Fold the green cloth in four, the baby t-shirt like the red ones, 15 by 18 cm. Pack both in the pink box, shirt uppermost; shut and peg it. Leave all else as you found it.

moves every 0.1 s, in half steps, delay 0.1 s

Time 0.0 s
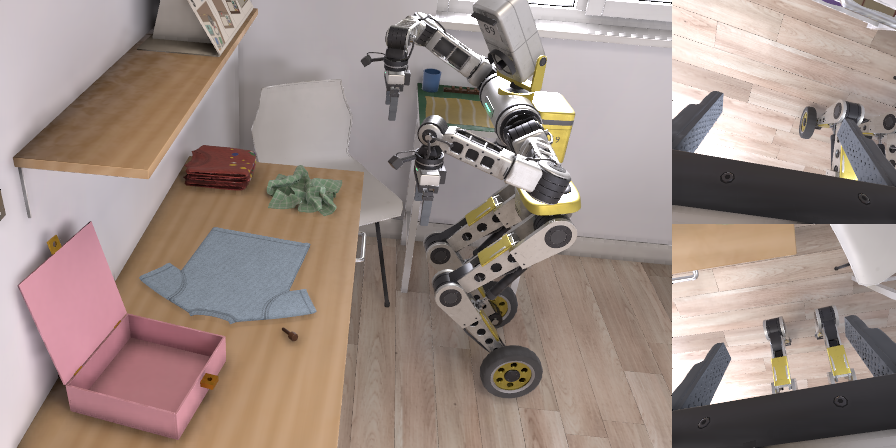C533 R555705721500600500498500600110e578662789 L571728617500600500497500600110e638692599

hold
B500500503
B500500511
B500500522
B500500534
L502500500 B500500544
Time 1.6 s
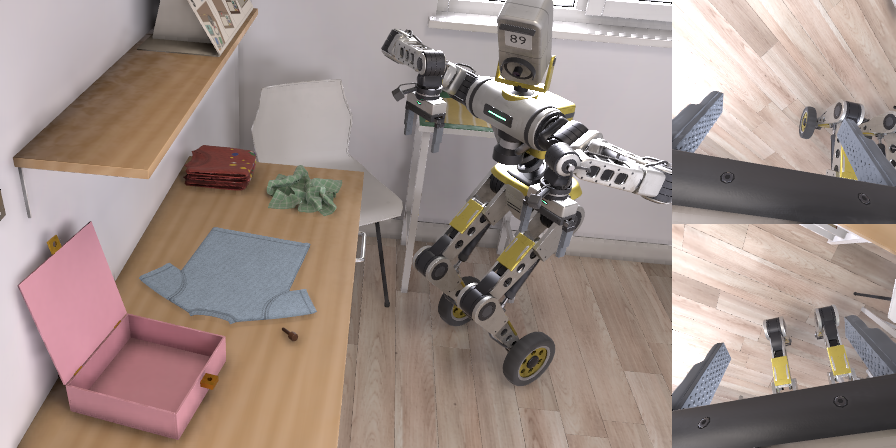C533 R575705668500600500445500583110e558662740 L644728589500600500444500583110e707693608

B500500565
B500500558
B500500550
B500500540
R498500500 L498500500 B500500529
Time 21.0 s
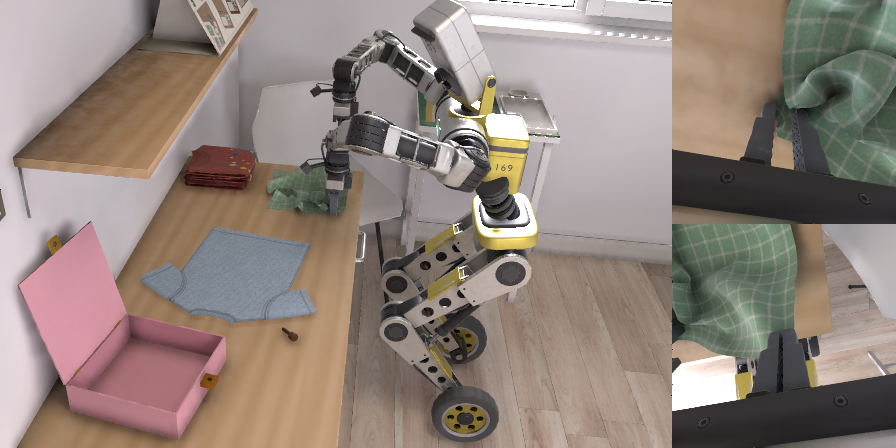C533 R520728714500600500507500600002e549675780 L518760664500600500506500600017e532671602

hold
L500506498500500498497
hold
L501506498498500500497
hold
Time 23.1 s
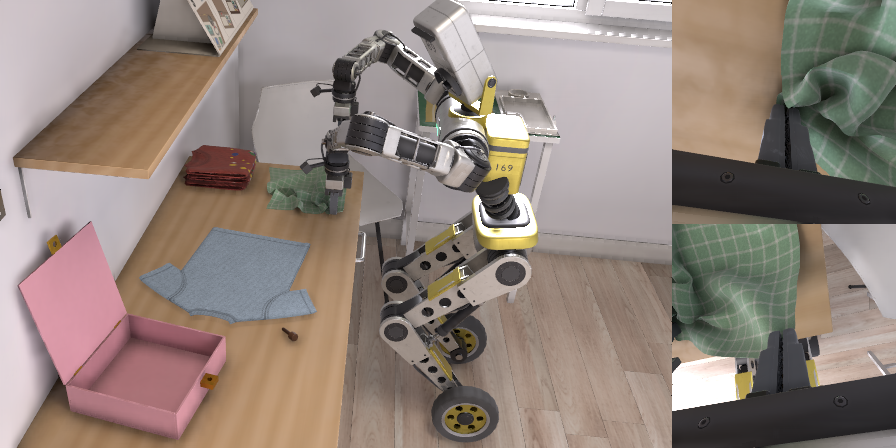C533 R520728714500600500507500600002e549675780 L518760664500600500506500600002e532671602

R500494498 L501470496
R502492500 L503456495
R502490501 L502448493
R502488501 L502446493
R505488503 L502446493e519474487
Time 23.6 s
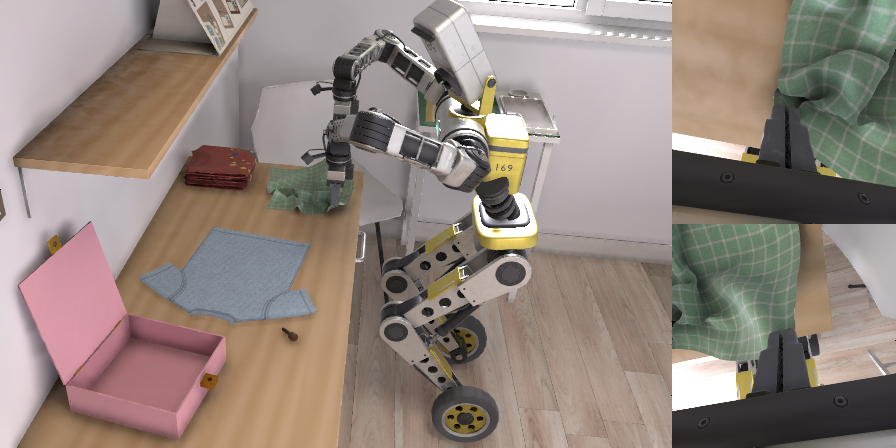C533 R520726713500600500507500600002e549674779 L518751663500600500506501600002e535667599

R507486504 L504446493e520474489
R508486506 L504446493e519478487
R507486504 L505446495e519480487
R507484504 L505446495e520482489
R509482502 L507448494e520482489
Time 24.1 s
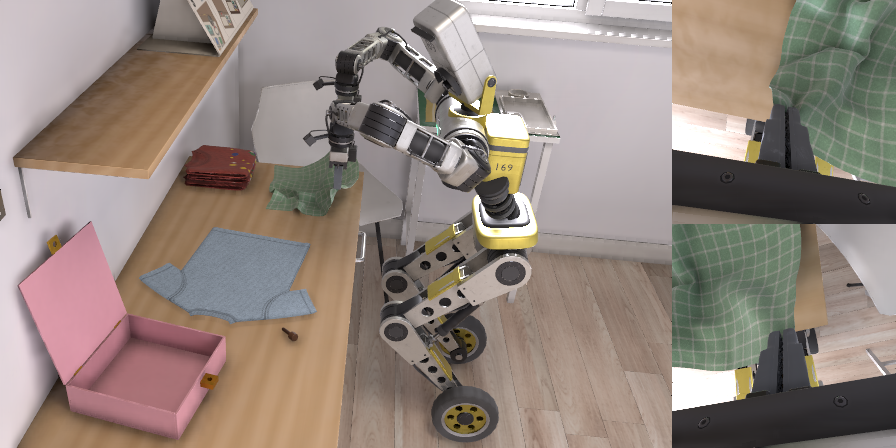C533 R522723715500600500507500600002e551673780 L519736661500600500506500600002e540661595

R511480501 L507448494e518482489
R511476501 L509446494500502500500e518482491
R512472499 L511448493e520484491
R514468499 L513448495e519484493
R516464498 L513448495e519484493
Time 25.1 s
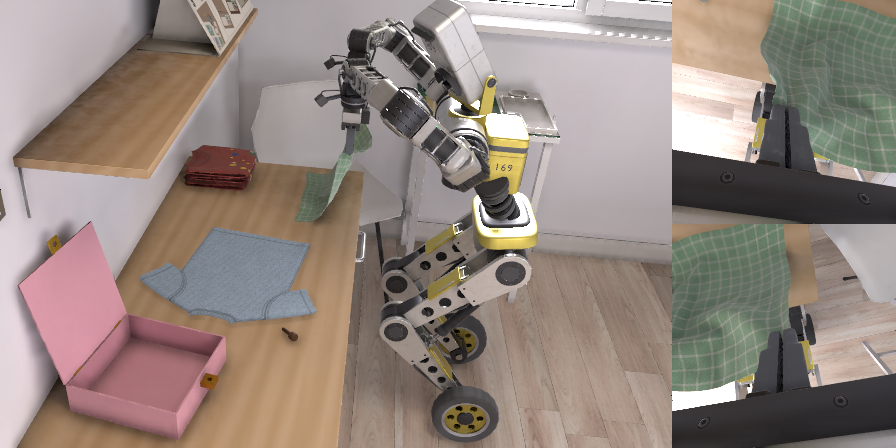C533 R530706714500600500507500600002e555665780 L526708658500600500507500600002e551652590

R522458498 L522450498
R523456500 L524452498
R525454500e517474496 L524452498
R524452498 L524452498
R525454500 L525454500
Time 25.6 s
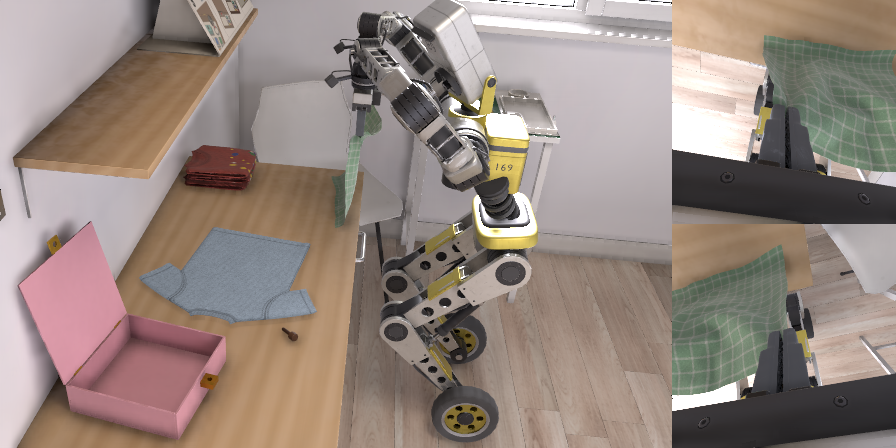C533 R536694714500600500507500600002e559660780 L532694657500600500507500600002e556648590

R523458500 L523462500
R518468499e515482494 L518472499
R514478499e516482496 L512480499
R506488500e510488498 L506490499
hold
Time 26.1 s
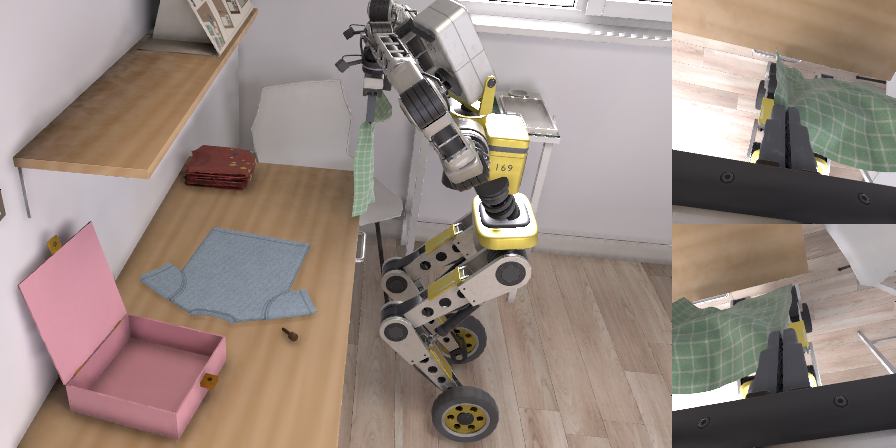C533 R541684714500600500507500600002e563655778 L537685657500600500507500600002e560645590

hold
hold
hold
hold
hold
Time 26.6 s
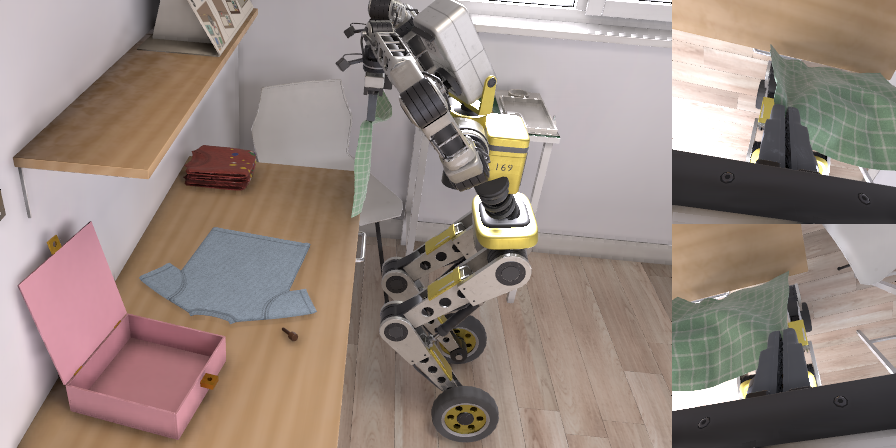C533 R541684714500600500507500600002e563654778 L537685657500600500507500600002e560645590

hold
hold
hold
hold
hold
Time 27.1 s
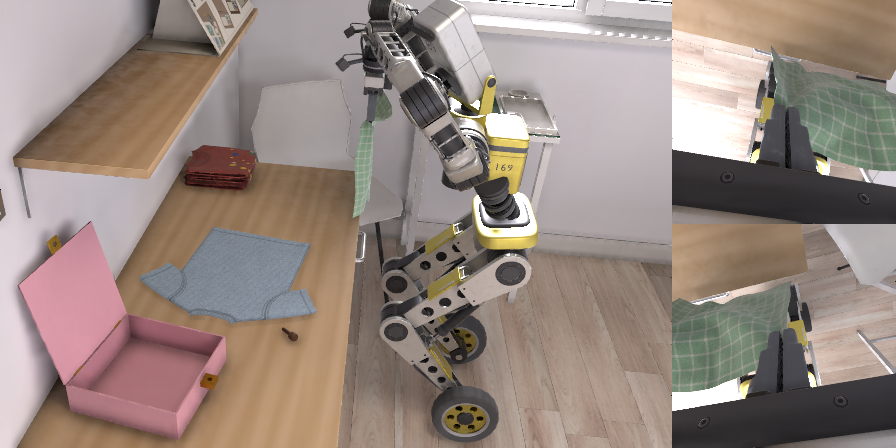C533 R541684714500600500507500600002e563654778 L537685657500600500507500600002e560645590

hold
hold
hold
hold
hold
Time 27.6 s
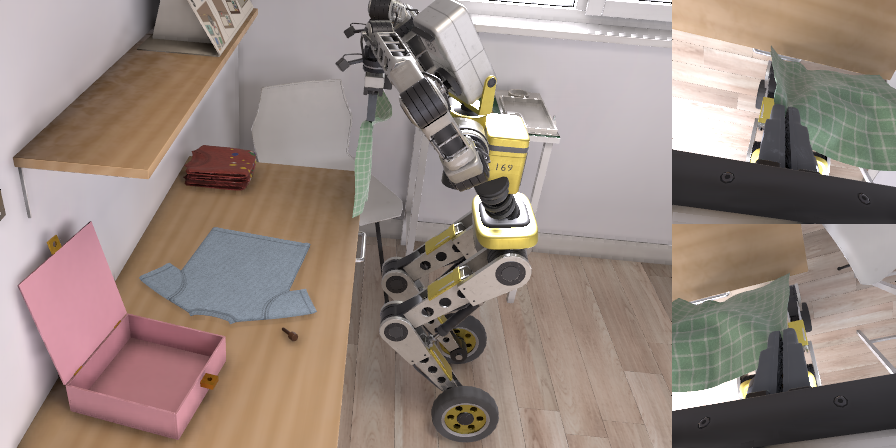C533 R541684714500600500507500600002e563654778 L537685657500600500507500600002e560645590

hold
hold
hold
hold
hold
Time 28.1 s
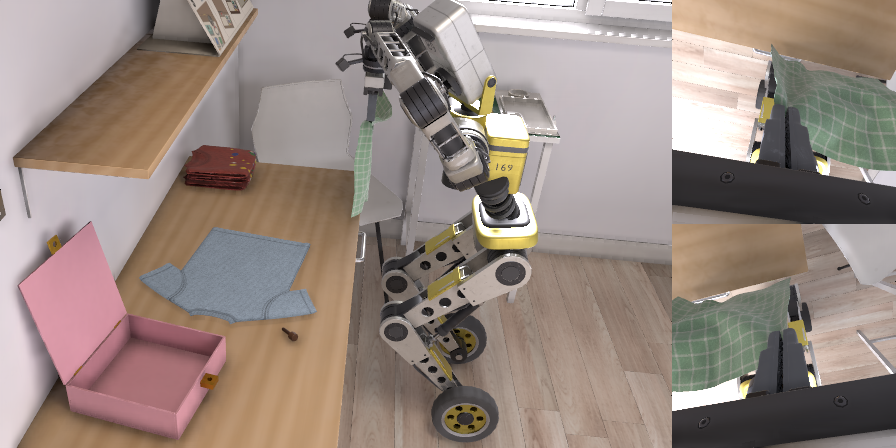C533 R541684714500600500507500600002e563654778 L537685657500600500507500600002e560645590

hold
hold
hold
hold
hold
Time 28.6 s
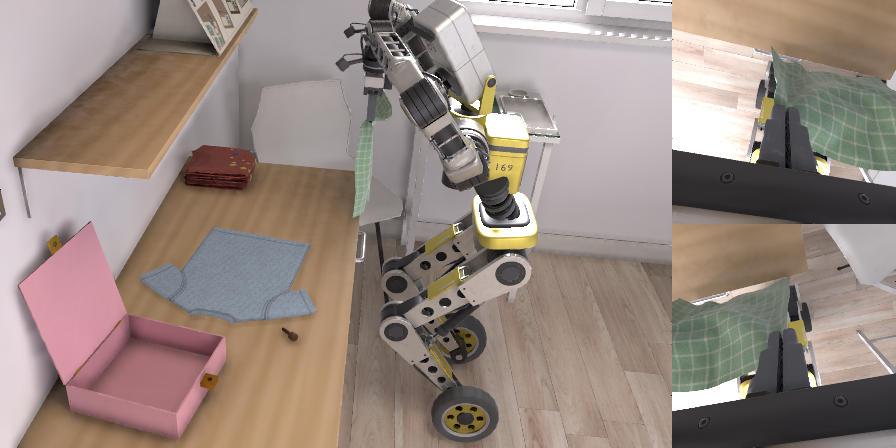C533 R541684714500600500507500600002e563654778 L537685657500600500507500600002e560645590

hold
R510506498 L510504498
R520512497500500502500 L521508493
R532518494 L531516486e517502479
R539524492 L539524482e520504474
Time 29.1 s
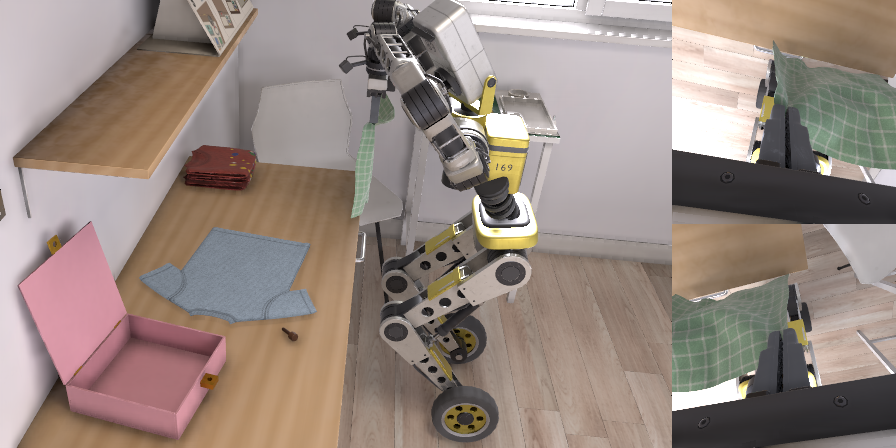C533 R544686714500600500507500600002e564654779 L540686656500600500507500600002e561645589

R534532496 L533530485e514510476
R522538497 L522534490500500498500e506512482
R512546499 L513542495e499510488
R506550500 L506548499
R502554500 L502554500
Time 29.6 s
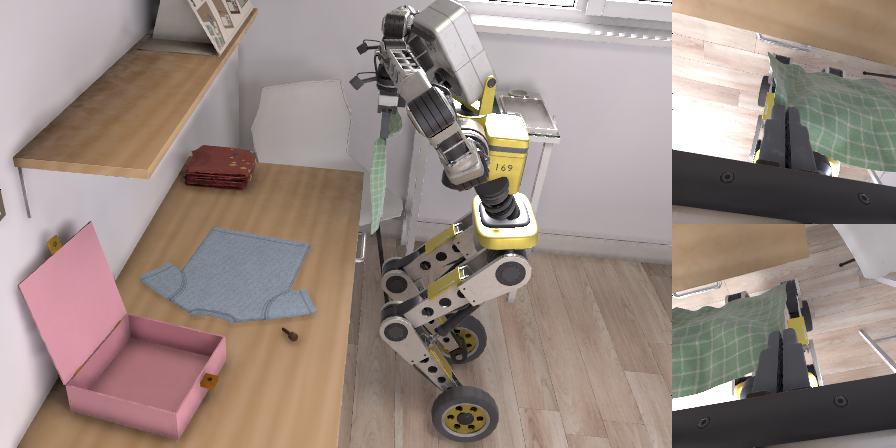C533 R551696713499600500507500600002e565656781 L547696653500600499507501600002e563647583

R500556500 L502558500
R502556500e494514508 L502556500
R500554500 L502554500
R496550501 L496550501
R488546501 L488546501
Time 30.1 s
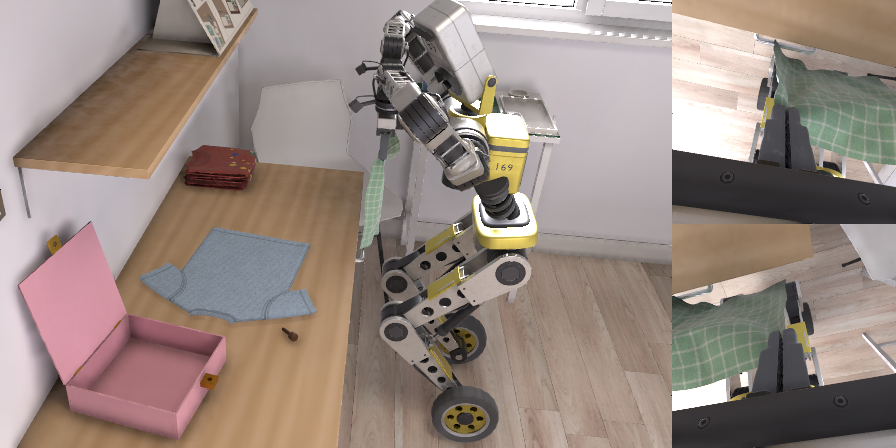C533 R551711713500600500507500600002e562660783 L547711653500600499507501600002e560651582

R476542502 L476542502e484510504
R466540503 L466540503e483510506
R457538503 L457538503e477514508
R452534504 L453536504e473514509
R452530504500500502500 L453532504500500502500e478512510
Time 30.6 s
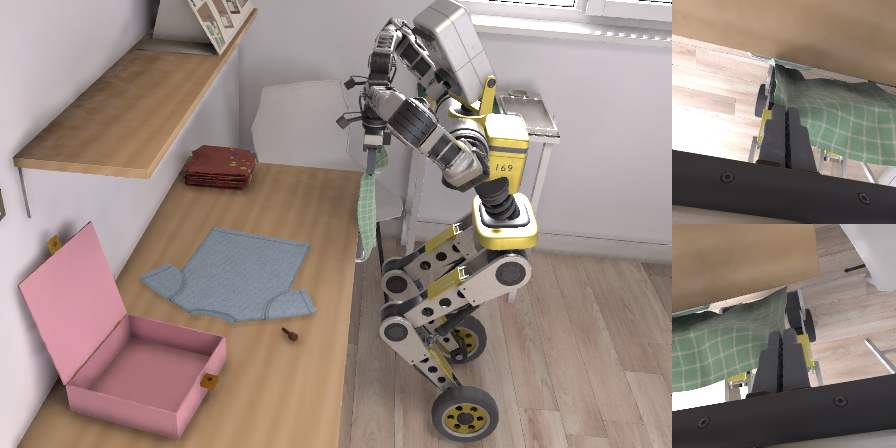C533 R543722713500600500507500600002e558667784 L539722653501600499507500600002e554654584

R453528504501500504500 L453528504501500504500
R455526503501500504500 L453524502
R453524504499500504500e491508496 L453524502501500504500
R451522502499500504500 L452522504501500506500
R449520503501500506500 L450520505
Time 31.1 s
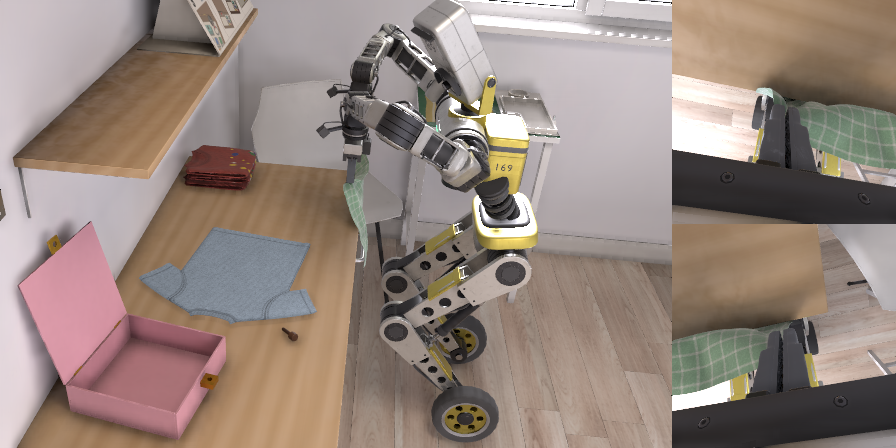C533 R530729714497600500507500600002e554671783 L526729654498600500507500600002e548658586

R447520503 L449520503499500504500
R448518505499500504500 L449520503499500504500
R448518505499500504500 L447518503501500506500
R447518503501500506500 L447518503e484508517
R449518503501500506500 L447518503499500504500
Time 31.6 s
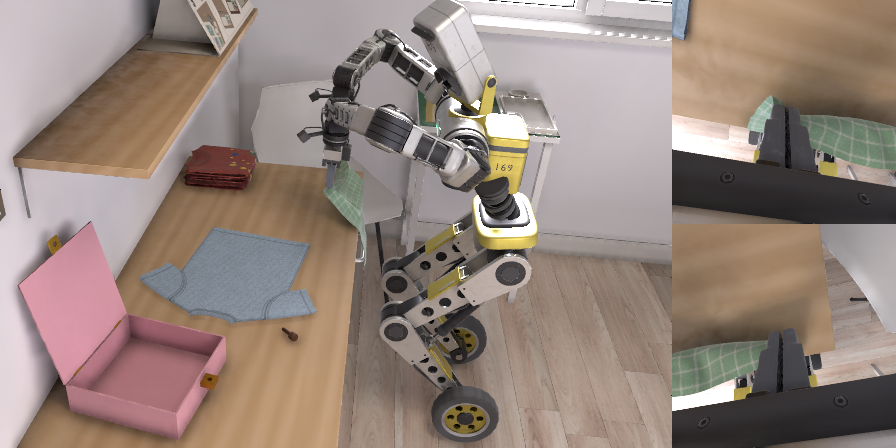C533 R516734715494600501507500600002e550674780 L512734655494600501507500600002e543662590

R450516505 L450518505500500506500
R448516505499500504500 L450518505501500506500
R447514503500500506500 L447516503501498506500
R447514503500500508500 L447514503500500506500
R447514503e487504483 L447514503500500506500
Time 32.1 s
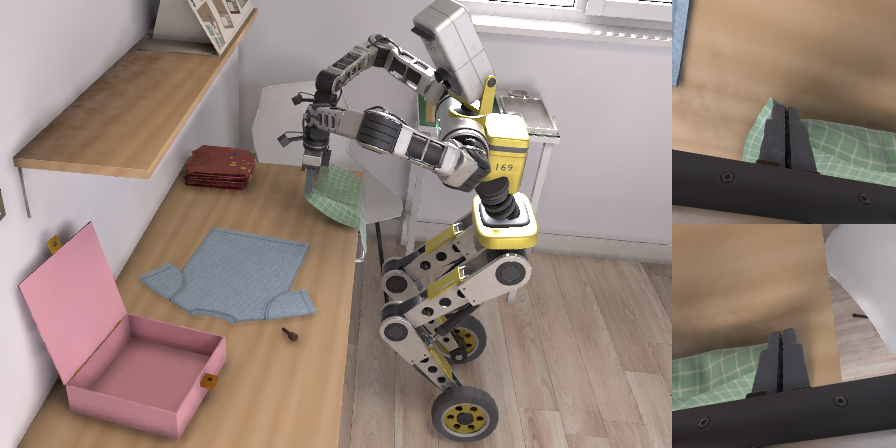C533 R502739716489599501507500600002e546678777 L498739656490600501507500600002e538665594

R447514503501500506500 L447516503500500506500
R447514503501500506500 L447514503501500506500e485512520
R447514503500500506500 L447512503501500506500e486510520
R448512505500500506500 L447514503500500506500
R448512505500500508500 L447514503500500508500
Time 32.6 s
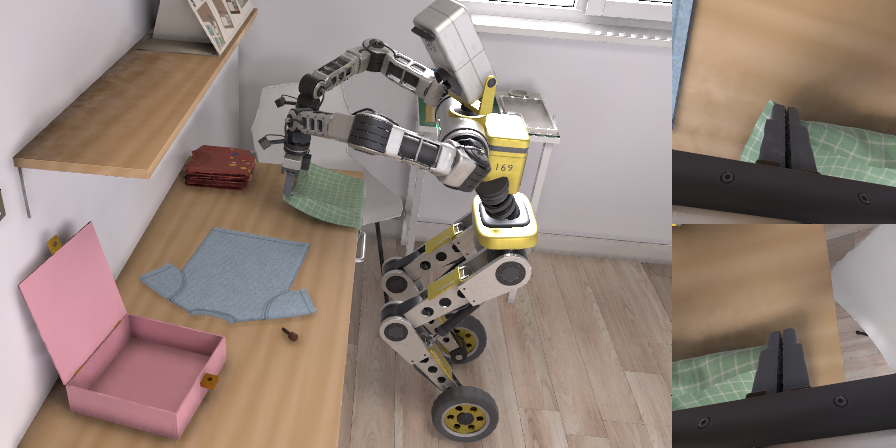C533 R487742717484599501507500600002e542680772 L484743657485599501507500600002e534669600

R447512503500500508500 L448512505500500508500
R447512503502500508500 L447510503502500508500
R447512503502500508500 L447512503501500506500
R449510503500500506500 L449512503500500506500
R453508504500500506500 L454510505500500508500e490510525
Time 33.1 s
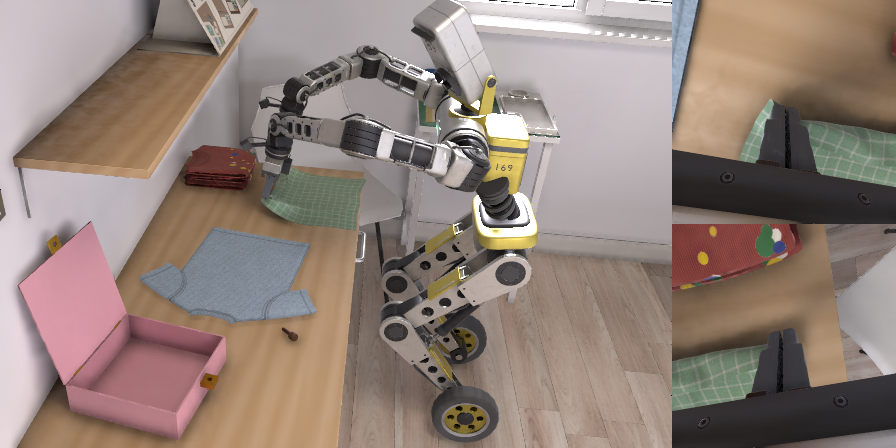C533 R473746718478598502507499600002e538684766 L469746658480598501507500600002e529675605

R466506503 L466506503
R478504502501500504500 L478502502501500504500
R488502501 L488502501
hold
hold
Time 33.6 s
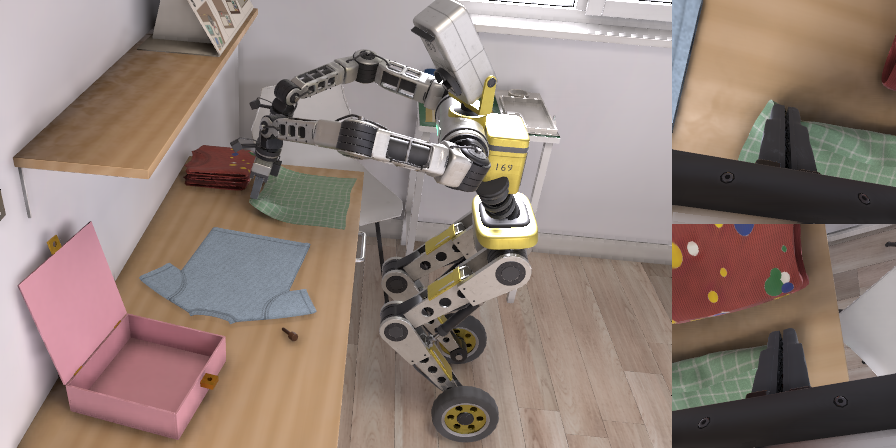C533 R466747719475597502507499600002e536686762 L463748658476597502507500600002e527677610

hold
hold
R504494499 L504494499
R508488500 L508486498
R514480499500500498500 L514478499500500498500
R520476497 L518474498
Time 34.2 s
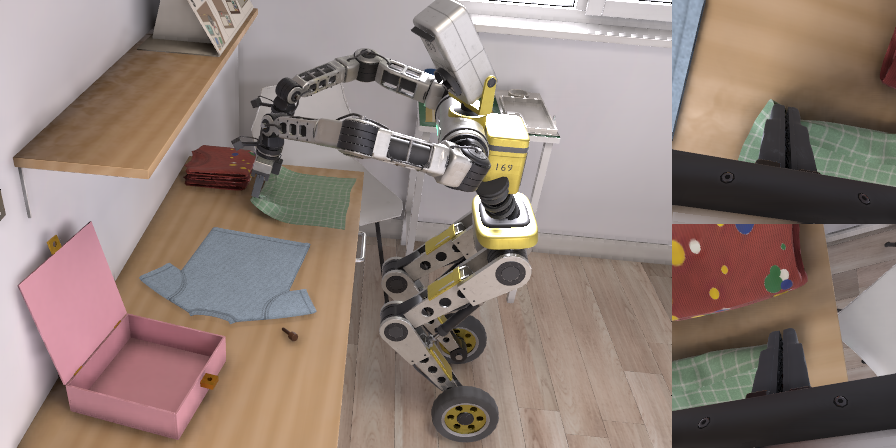C533 R467745719475597502507499600002e536685763 L464746658476597502507500600002e528676609

R524472498500500498500 L522472497500500498500
R527472499499500496500 L524472496499500496500
R528474497 L526472496
R528476497499500496500 L527474493499500496500
R531476498499500496500 L530476495499500496500
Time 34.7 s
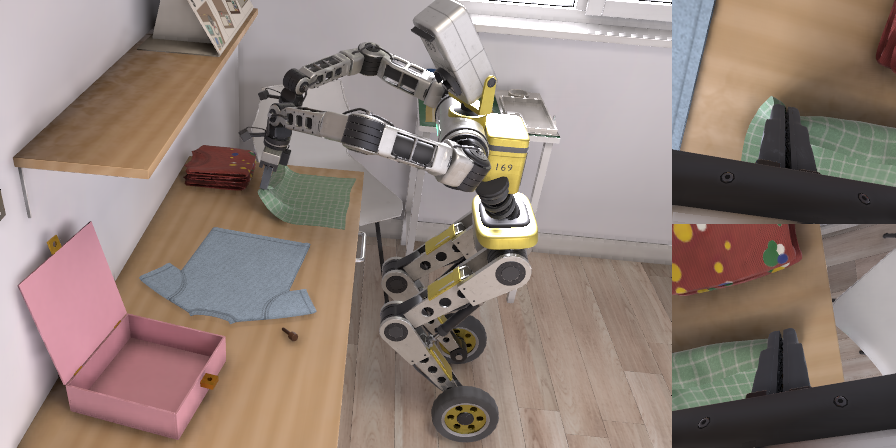C533 R474738718477597502507500600002e539681766 L470738657478598501507500600002e530672605

R531478500499500496500 L532478494499500496500
R533480500499500496500 L532480494501500496500e515480484
R534482497501500496500 L533482494501500496500
R536486497501500496500 L535486493499500496500
R536490497499500496500 L536490495499500496500
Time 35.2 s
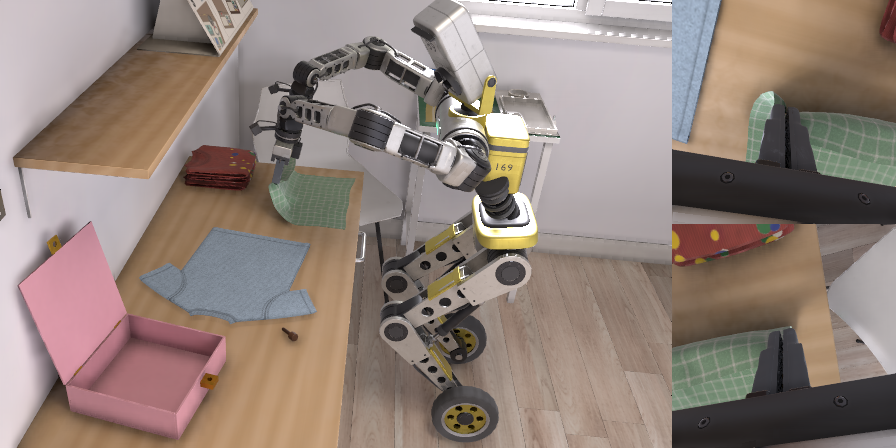C533 R483733717481598501507500600002e542678770 L479733655481598501507500600002e534667601

R537494499499500496500e514488515 L536492495
R537494499 L538494495499500496500
R534494497501500496500 L535494493
R532496498 L532496494499500496500
R524498498 L524498496
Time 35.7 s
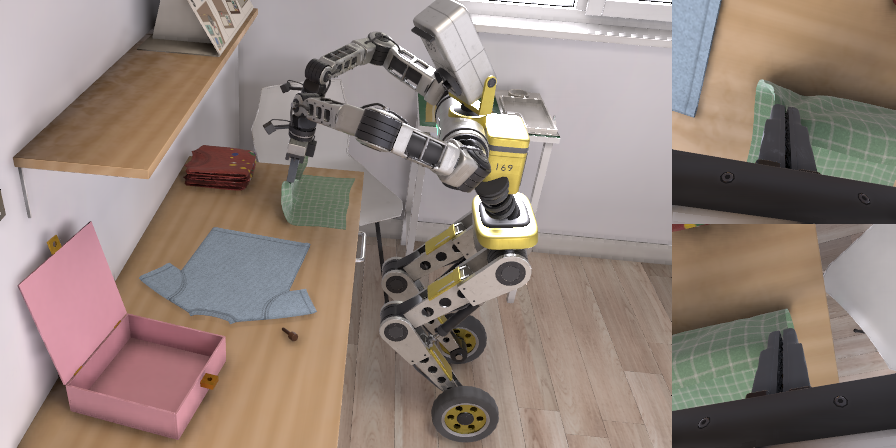C533 R493731717484599501507500600002e545675774 L488731654484599501507501600002e538665596

R516500500500500498500 L518498498
R508502500
hold
R500500500
hold
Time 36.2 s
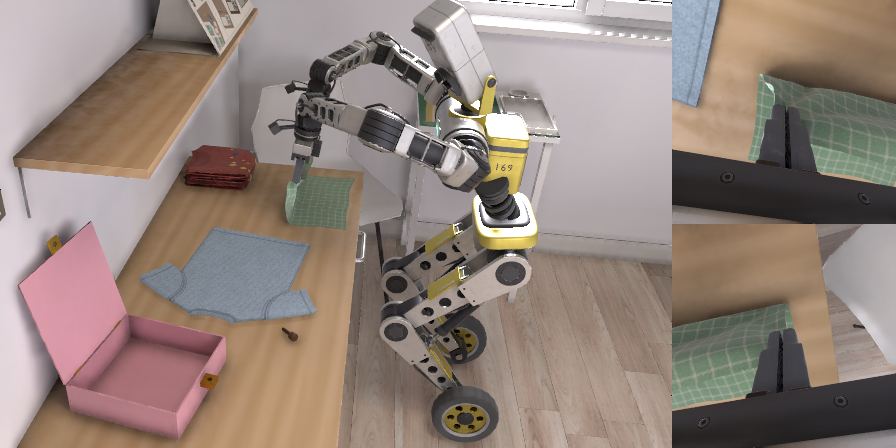C533 R496731717485599501507500600002e546675775 L491730654485599501507501600002e539664594

hold
hold
R506502499 L508502498500500498500e504494499
R514502499500500498500 L514504499e505494497
R524504498499500496500 L524506496501500496500e506496492
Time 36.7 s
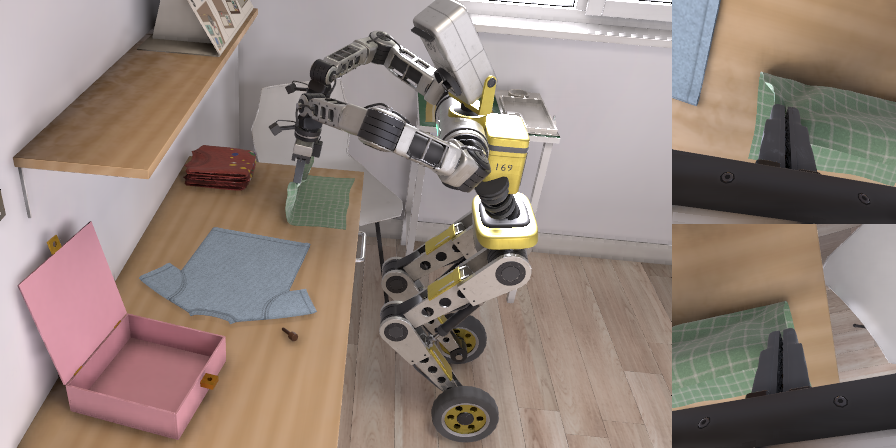C533 R497731716485599501507500600002e546675775 L492731653486599500507501600002e539664594

R531506498500500494500 L530508497500500494500
R534510497500500494500 L534510496500500494500
R535512499500500494500 L536512495500498492500
R537514499500502492500 L536512495500500492500
R534516497500500492500 L534514497498500492500
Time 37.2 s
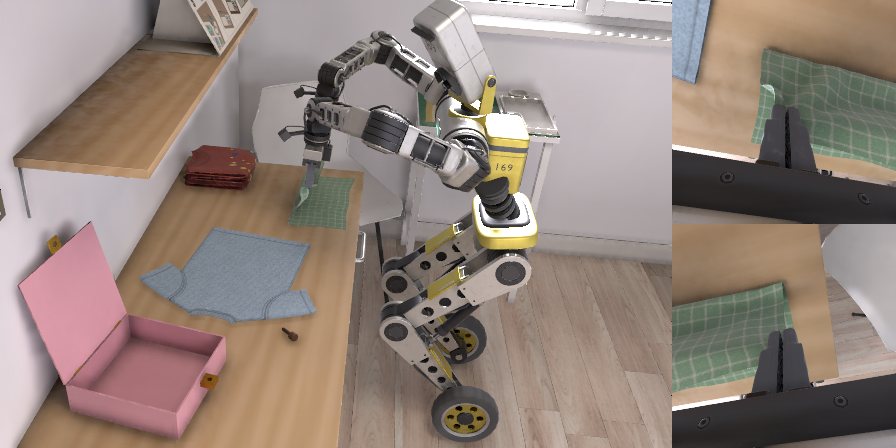C533 R505733716490600501507500600002e547675777 L501733652491600501507500600002e541663591

R532518498500500492500 L532518498499500494500
R532520498500500492500 L532522498500500492500
R532522498500500492500 L530524497500500492500
R531524498500500494500 L530524497498500492500
R529526499499500494500e503504505 L529524499499500494500
